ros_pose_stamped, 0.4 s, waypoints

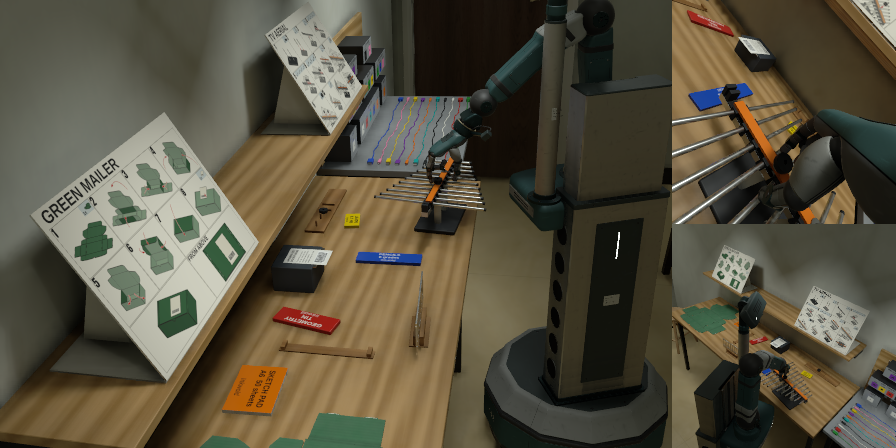R 100 407 161, 0 0 -100, 13 99 0, 32, tips 15 15 125, 16 80 126, 6 44 74. Base. Camera -1790 972 1025, 88 -12 -45, -16 -98 -7
pose: {position: {x: 0.0997, y: 0.4074, z: 0.1605}, orientation: {x: 0.067, y: 0.998, z: -0.001, w: 0.000}}
gripper: {position: 0.0317}
thumb: {thumb_x: 0.0152, thumb_y: 0.0153, thumb_z: 0.1245}
index: {index_x: 0.0158, index_y: 0.0805, index_z: 0.1259}
middle: {middle_x: 0.0058, middle_y: 0.0436, middle_z: 0.0739}
base: {forward: 0.0000, left: 0.0000, turn_left: 0.000}

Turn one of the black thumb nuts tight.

pose: {position: {x: 0.1069, y: 0.4139, z: 0.1604}, orientation: {x: 0.073, y: 0.997, z: -0.001, w: 0.001}}
gripper: {position: 0.0310}
thumb: {thumb_x: 0.0155, thumb_y: 0.0151, thumb_z: 0.1245}
index: {index_x: 0.0147, index_y: 0.0793, index_z: 0.1256}
middle: {middle_x: 0.0058, middle_y: 0.0436, middle_z: 0.0740}
base: {forward: 0.0001, left: 0.0000, turn_left: 0.000}
